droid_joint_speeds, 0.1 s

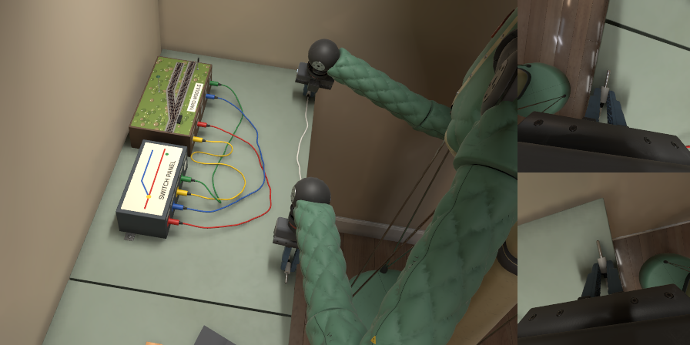R joints -4 3 -10 115 -15 -103 77, 579 -226 15, 17 -26 -95, -94 -33 -8, 12. L joints 5 63 -53 131 -150 95 -8, 368 370 16, -2 31 -95, 94 33 9, 13. Torso joints 945. Camera 211 1047 1174, 23 -60 -77, -89 -46 8

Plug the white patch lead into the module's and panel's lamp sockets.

[0.06, 0.02, -0.04, 0.14, 0.04, -0.09, -0.14, 1.00, 0.09, 0.02, 0.03, 0.17, 0.09, 0.17, -0.04, 1.00, 0.001]
